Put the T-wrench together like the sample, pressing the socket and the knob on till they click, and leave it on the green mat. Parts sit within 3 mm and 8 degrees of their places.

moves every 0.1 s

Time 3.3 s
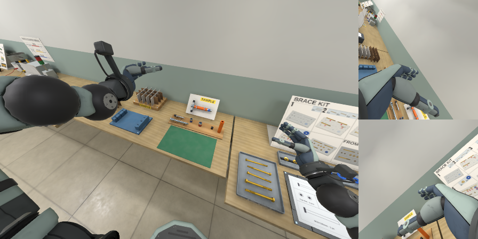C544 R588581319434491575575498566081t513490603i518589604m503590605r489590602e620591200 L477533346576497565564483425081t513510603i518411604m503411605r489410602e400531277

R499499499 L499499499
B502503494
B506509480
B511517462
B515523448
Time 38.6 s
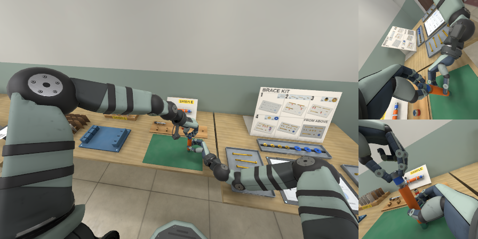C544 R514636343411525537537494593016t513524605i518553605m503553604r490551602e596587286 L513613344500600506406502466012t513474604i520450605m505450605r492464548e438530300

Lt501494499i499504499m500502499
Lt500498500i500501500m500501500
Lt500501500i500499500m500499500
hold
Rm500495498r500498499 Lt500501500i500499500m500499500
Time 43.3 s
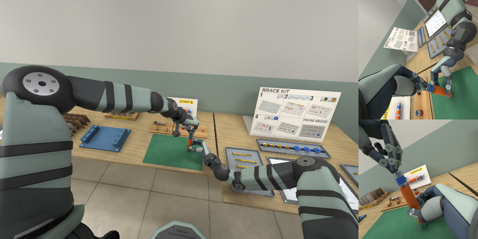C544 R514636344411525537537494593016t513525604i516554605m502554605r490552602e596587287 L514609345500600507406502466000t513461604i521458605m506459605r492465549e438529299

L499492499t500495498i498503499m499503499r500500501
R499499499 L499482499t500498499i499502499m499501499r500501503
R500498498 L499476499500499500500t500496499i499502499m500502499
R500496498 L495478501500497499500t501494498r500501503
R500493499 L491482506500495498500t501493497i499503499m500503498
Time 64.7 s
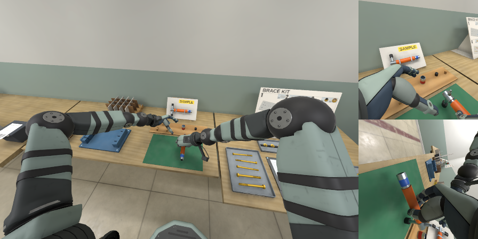C544 R507639344501592540400497508016t513524605i517553605m503553605r490550602e556540291 L493627370569570482477498403081t512508604i519413605m505412605r492466555e414560306

L522498506506504514500t500497501i500502501m500501500
L524498507507505516500t500495500i500505500m500503500
L525498508507505517500t500497500i500508500m500506500
L526498508507505517500t500496499i500509499m500509500
L526498507507506517500t500494500i501509500m500511500
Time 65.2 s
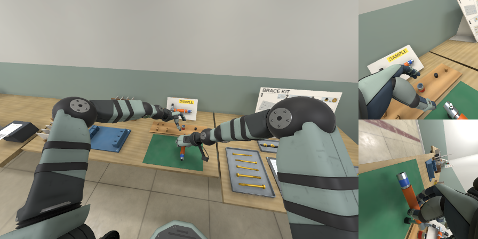C544 R506639344501592540400497508016t513524605i517553605m503553605r490550602e556540291 L504627375548587486469501405069t512501605i519421606m505418605r492466555e434552311

L525498508507506517500t500492500i501504500m500511500
L525499508507505517500t500490500i500505500m500511500
L525499507508505516500t500490500i500506500m500505500
L525499507508505516500t500490500i500509500m500505500
L525500507507505516500t500497500i500505500m500505500
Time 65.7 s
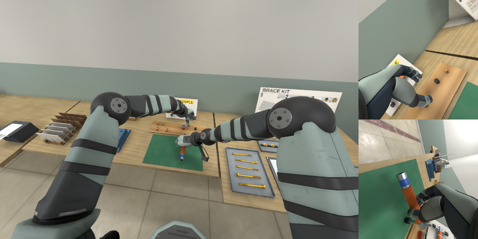C544 R506639344501592540400497508016t513524605i517553605m503553605r490550602e555539291 L516627380517598495459502409046t512489605i520431605m505431605r492466555e459549310

L523507507505504512500t500497500i500505500m500505500
L519515506504503508500t500497500i500505500m500505500
L512516504t500496500i500504500
L508513501t500496500
L503507500t500499500
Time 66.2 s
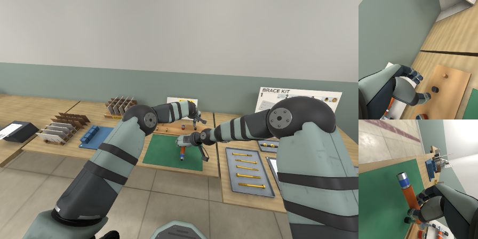C544 R506639344501592540400497508016t513524605i517553605m503553605r490550602e555539291 L526633384500600501454501411032t512483605i520438605m505438605r492466555e473558309

hold
hold
hold
hold
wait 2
L498500498
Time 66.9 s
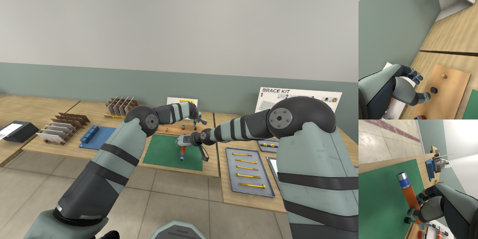C544 R506639344501592540400497508016t513524605i517553605m503553605r490550602e555539291 L527634384501600501454501411032t512483605i520439605m505439605r492466555e474559309

hold
L499499499
hold
hold
L499501498t500499500
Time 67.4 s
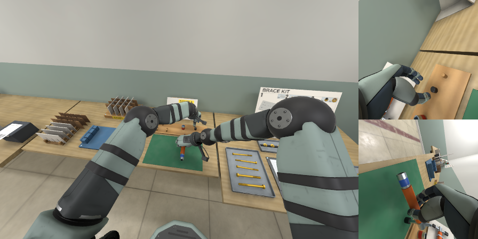C544 R506639344501592540400497508016t513524605i517553605m503553605r490550602e555539291 L526635384501600501454501411032t512483605i520439605m505439605r492466555e474559309

L499503498t500498500i500502500m500502500
L500507499t500496500
L500510499t501493498i500503499m500503499r500500498
L500512498t500499500i500501500m501500500r500500501
L500511499t500496499i500502500m500502500r500499500
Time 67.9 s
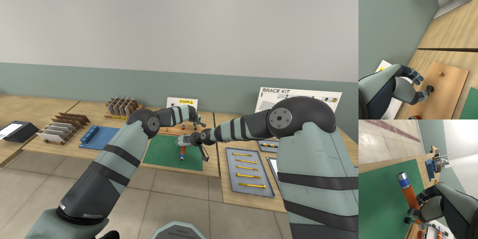C544 R506639344501592540400497508016t513524605i517553605m503553605r490550602e555539291 L527640384501600501454501411024t513478604i520441605m505441605r492466555e474562310

L500511499t500502501i500500501m500500501r500500501
L499510498t500499500m500501500
L499509498t500495499i500503499m500503499r500500499
Ri500488496m500496499r500499500 L499507498t500499500i500502500m500501500r499500500
L500504498t500501500m500501500r500500501
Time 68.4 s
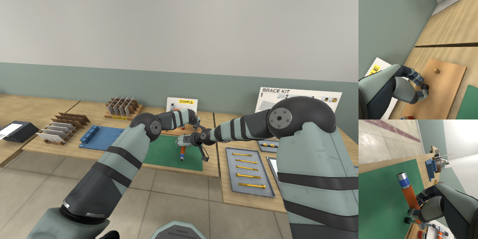C544 R506639344501592540400497508016t513525605i517553605m503553605r490550602e555539291 L527645384501600501454501411019t513475604i520444605m505443605r492466555e475566310

L500502498r500500501
L499500499
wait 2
Lt500499500i500503499m500501500
Lt500496500i500506499m500505500
Li500506500
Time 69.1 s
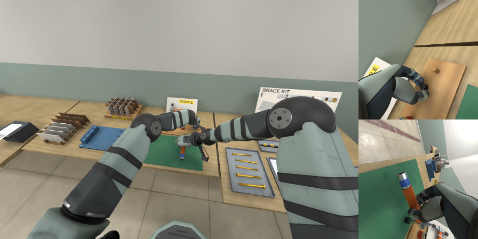C544 R506639344501592540400497508016t512525605i518553605m503553605r490550603e555539291 L527646384501600501454501411019t513477604i520446605m505444605r492466556e475567310

Lt500496500m500505500
Lt500497500i500504500m500505500
Lt500497500i500506500m500505500
Lt500501500i500501500m500505500
Lt500498499i499501499m500501499
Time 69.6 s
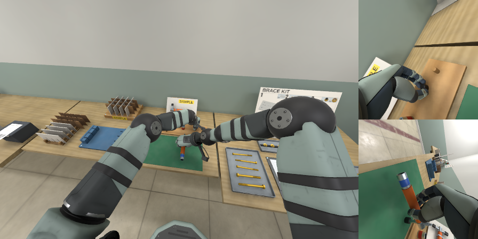C544 R506639344501592540400497508016t512525605i518553605m503553605r490550603e555539291 L527646384501600501454501411011t513475605i521451606m505451606r492466556e475567310

Lt501492498i499502499m500501499r500500498
Lt501491498i499503499
Lm500502499r500500497
Li499505498m500504498
Lr500500498
